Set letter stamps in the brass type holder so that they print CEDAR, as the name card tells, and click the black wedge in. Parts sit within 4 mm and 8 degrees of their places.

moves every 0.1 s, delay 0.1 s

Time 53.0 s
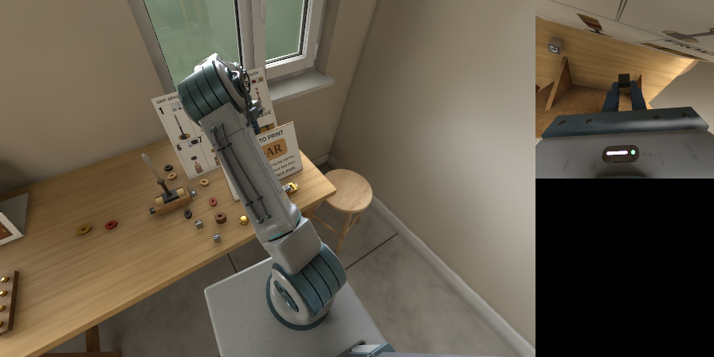C551 R490635410531592475559502581018e477551341

R504435494500484505500
R513441483501479506500
R521452471502474506500
R530471460503472505500
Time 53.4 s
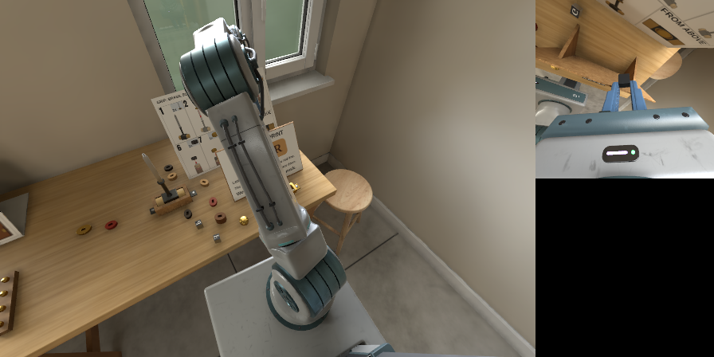C551 R494611404529595485533505594018e487535327

R534489453505472502500
R535511452505473499500
R533526454504475496500
R531539459503476495500
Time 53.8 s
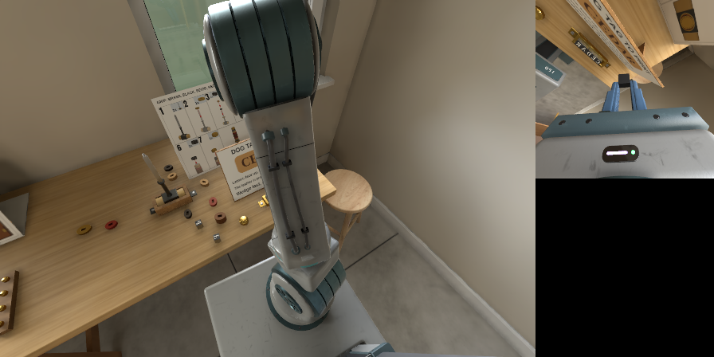C551 R508613385531595503496498600018e503520304

R528546464502475495500
R526552469501476495500
R523554475500478495500
R519552482500483496500
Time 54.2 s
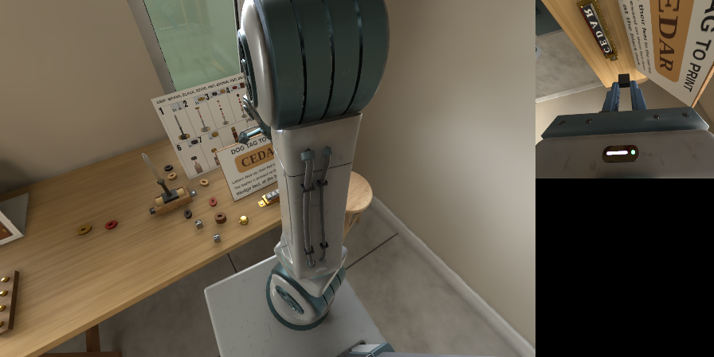C551 R519633372535592516463498593018e508518299

R514547487499487497500e475509521
R509537493499492498500e474511521
R505525497500496499500
R503512499
